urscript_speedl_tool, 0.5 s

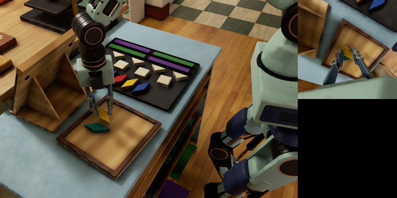R -145 619 593, 0 100 1, 98 0 19, 31. Base. Camera 689, 0 70 72, 100 0 0

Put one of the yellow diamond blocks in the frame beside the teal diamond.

speedl(in_tool([0.000, 0.000, 0.022, 0.00, -0.02, 0.00]), a=5)
rq_move(205)
set_base([0.000, 0.000, 0.000])
